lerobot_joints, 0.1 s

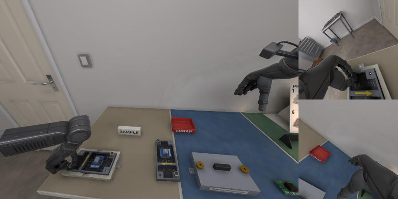R joints 116 57 -67 93 -100 96 -147, 534 -326 310, 0 0 -100, 100 0 0, 96, tips 15 -12 123, 21 106 124, 4 106 125, -13 107 122, -28 104 102. L joints 116 64 -115 119 81 -114 163, 383 386 44, 0 1 -100, 34 -94 -1, 14, tips 15 -29 125, 24 -58 126, 7 -57 125, -10 -41 66, -21 -39 60. Torso joints 188. Base. Camera 167 9 497, 87 9 -48, 10 -100 -1
{"right_j1.pos": 115.9, "right_j2.pos": 57.2, "right_j3.pos": -67.0, "right_j4.pos": 92.9, "right_j5.pos": -100.4, "right_j6.pos": 96.5, "right_j7.pos": -147.0, "right_grip.pos": 100, "right_thumb_x.pos": 15.0, "right_thumb_y.pos": -12.0, "right_thumb_z.pos": 123.1, "right_index_x.pos": 21.1, "right_index_y.pos": 105.6, "right_index_z.pos": 124.2, "right_middle_x.pos": 3.9, "right_middle_y.pos": 106.3, "right_middle_z.pos": 125.3, "right_ring_x.pos": -12.5, "right_ring_y.pos": 106.7, "right_ring_z.pos": 121.6, "right_little_x.pos": -28.1, "right_little_y.pos": 104.4, "right_little_z.pos": 102.2, "left_j1.pos": 116.3, "left_j2.pos": 63.6, "left_j3.pos": -114.9, "left_j4.pos": 119.1, "left_j5.pos": 81.4, "left_j6.pos": -114.1, "left_j7.pos": 162.5, "left_grip.pos": 14, "left_thumb_x.pos": 14.6, "left_thumb_y.pos": -29.0, "left_thumb_z.pos": 124.6, "left_index_x.pos": 23.7, "left_index_y.pos": -58.2, "left_index_z.pos": 125.6, "left_middle_x.pos": 6.7, "left_middle_y.pos": -56.9, "left_middle_z.pos": 125.5, "left_ring_x.pos": -9.7, "left_ring_y.pos": -40.5, "left_ring_z.pos": 65.9, "left_little_x.pos": -21.0, "left_little_y.pos": -38.8, "left_little_z.pos": 59.6, "t1.pos": 188.0, "forward.pos": 0.0, "left.pos": 0.0, "turn_left.pos": 0.0}

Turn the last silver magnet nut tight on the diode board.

{"right_j1.pos": 115.9, "right_j2.pos": 57.2, "right_j3.pos": -67.0, "right_j4.pos": 93.0, "right_j5.pos": -100.4, "right_j6.pos": 96.5, "right_j7.pos": -146.9, "right_grip.pos": 100, "right_thumb_x.pos": 14.9, "right_thumb_y.pos": -12.0, "right_thumb_z.pos": 123.1, "right_index_x.pos": 21.1, "right_index_y.pos": 105.6, "right_index_z.pos": 124.2, "right_middle_x.pos": 3.9, "right_middle_y.pos": 106.3, "right_middle_z.pos": 125.3, "right_ring_x.pos": -12.6, "right_ring_y.pos": 106.7, "right_ring_z.pos": 121.6, "right_little_x.pos": -28.2, "right_little_y.pos": 104.3, "right_little_z.pos": 102.2, "left_j1.pos": 118.0, "left_j2.pos": 67.8, "left_j3.pos": -116.3, "left_j4.pos": 126.6, "left_j5.pos": 70.8, "left_j6.pos": -110.5, "left_j7.pos": 146.4, "left_grip.pos": 0, "left_thumb_x.pos": 15.7, "left_thumb_y.pos": -38.5, "left_thumb_z.pos": 122.6, "left_index_x.pos": 22.7, "left_index_y.pos": -53.2, "left_index_z.pos": 124.1, "left_middle_x.pos": 6.2, "left_middle_y.pos": -54.9, "left_middle_z.pos": 124.0, "left_ring_x.pos": -9.7, "left_ring_y.pos": -40.5, "left_ring_z.pos": 64.9, "left_little_x.pos": -21.5, "left_little_y.pos": -39.2, "left_little_z.pos": 59.2, "t1.pos": 188.2, "forward.pos": 0.1, "left.pos": 0.1, "turn_left.pos": 0.0}
